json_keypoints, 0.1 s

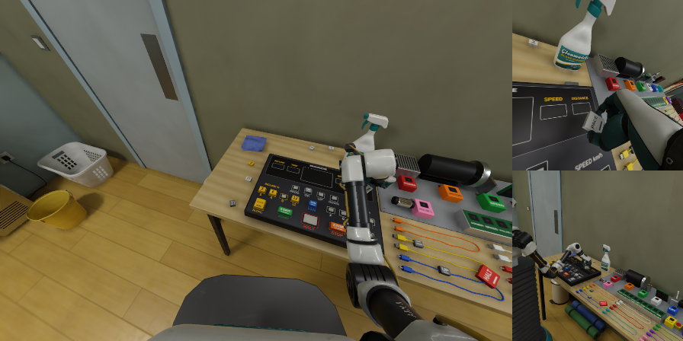R 495 -395 112, 0 0 -100, 56 -83 0, 19, tips 14 24 124, 15 70 125, 6 45 63, -10 43 56, -22 42 51. Base. Camera 74 1 650, 67 4 -75, 5 -100 0
{"arm": {"points": [494.6, -395.4, 231.7, 484.0, -379.5, 111.7, 505.7, -411.3, 111.8], "thumb": [14.4, 23.8, 124.3], "index": [14.9, 69.9, 125.3], "middle": [6.0, 44.8, 62.6], "ring": [-9.9, 42.7, 56.1], "little": [-22.0, 42.2, 50.9]}, "base": [0.0, 0.0, 0.000]}

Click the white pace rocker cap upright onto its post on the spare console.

{"arm": {"points": [495.3, -395.4, 231.5, 488.7, -386.0, 111.5, 501.8, -405.1, 111.5], "thumb": [15.0, 34.7, 122.2], "index": [16.2, 59.1, 123.1], "middle": [6.0, 44.8, 62.5], "ring": [-10.0, 42.5, 56.0], "little": [-21.6, 42.3, 50.8]}, "base": [16.6, 45.9, -0.120]}
